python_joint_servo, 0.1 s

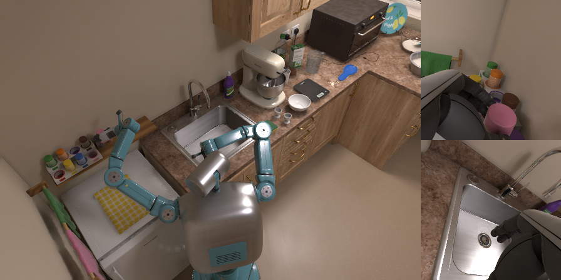R joints 137 14 -82 117 -90 98 -78, 410 3 1073, 0 0 -100, 100 0 0, 96, tips 15 -12 123, 21 106 124, 4 106 125. L joints -31 128 66 84 47 -113 151, 576 537 1224, 68 49 -55, 58 -81 0, 35, tips 15 -20 124, 22 -70 125, 4 -70 126. Torso joints 191. Base. Camera -638 98 2399, 65 -8 -75, -19 -98 -6
right.servo_j([2.391, 0.253, -1.429, 2.039, -1.570, 1.709, -1.359])
right.gripper.move(0.096)
right.move_thumb(0.015, -0.012, 0.123)
right.move_index(0.021, 0.106, 0.124)
right.move_middle(0.004, 0.106, 0.125)
left.servo_j([-0.533, 2.235, 1.159, 1.467, 0.826, -1.967, 2.630])
left.gripper.move(0.035)
left.move_thumb(0.015, -0.020, 0.124)
left.move_index(0.022, -0.070, 0.125)
left.move_middle(0.004, -0.070, 0.126)
torso.move(0.191)
base.move(0.000, 0.000, 0.000)

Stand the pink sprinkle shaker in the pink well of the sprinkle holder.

left.servo_j([-0.476, 2.145, 1.133, 1.494, 0.790, -1.936, 2.562])
left.gripper.move(0.020)
left.move_thumb(0.016, -0.034, 0.122)
left.move_index(0.021, -0.062, 0.124)
left.move_middle(0.004, -0.065, 0.124)
